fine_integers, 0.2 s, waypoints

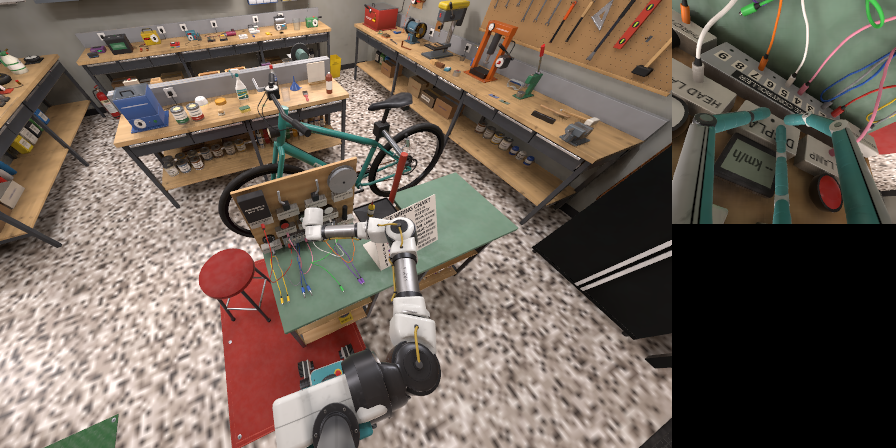R 734 -88 169, 47 7 -88, -14 99 0, 19, tips 0 -29 200, 6 3 199, -12 2 201. Base. Camera 14 -28 1165, 57 -17 -81, -30 -95 -1
73357,-8787,16900,-1894,26438,457,1876,0,-2860,19955,578,346,19947,-1187,178,20135,0,0,0

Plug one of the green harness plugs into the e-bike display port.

68899,-9362,18557,437,27112,811,1836,0,-2798,19952,484,295,19944,-1090,227,20114,-7,-2,0
